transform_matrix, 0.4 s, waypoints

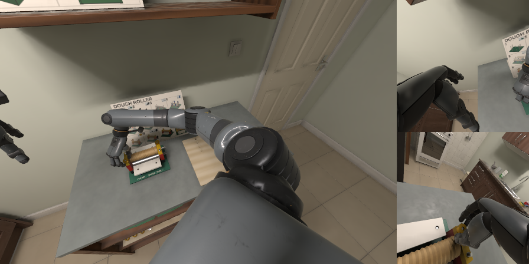R 598 -122 131, 0 1 -100, -25 97 1, 28, tips 17 25 124, 26 70 124, 6 69 125, -13 40 66. L 603 58 431, 0 0 -100, -100 0 0, 96, tips 17 13 122, 29 -106 123, 6 -107 125, -18 -107 121. Base. Head -53 47. Camera 98 -63 711, 41 -54 -73, -80 -61 0
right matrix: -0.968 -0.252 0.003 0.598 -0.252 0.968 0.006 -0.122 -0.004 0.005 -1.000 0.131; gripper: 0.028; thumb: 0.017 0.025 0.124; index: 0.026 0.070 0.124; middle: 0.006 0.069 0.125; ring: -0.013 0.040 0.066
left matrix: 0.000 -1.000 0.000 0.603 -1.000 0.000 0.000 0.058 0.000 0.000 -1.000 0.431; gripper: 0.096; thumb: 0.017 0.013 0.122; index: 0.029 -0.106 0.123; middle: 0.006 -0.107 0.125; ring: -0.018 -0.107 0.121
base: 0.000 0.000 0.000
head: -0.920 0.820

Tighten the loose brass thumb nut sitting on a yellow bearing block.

right matrix: -0.968 -0.253 0.001 0.599 -0.252 0.968 0.008 -0.122 -0.003 0.008 -1.000 0.129; gripper: 0.003; thumb: 0.017 0.038 0.122; index: 0.025 0.060 0.124; middle: 0.006 0.059 0.123; ring: -0.013 0.040 0.065
left matrix: 0.000 -1.000 0.000 0.604 -1.000 0.000 0.000 0.058 0.000 0.000 -1.000 0.430
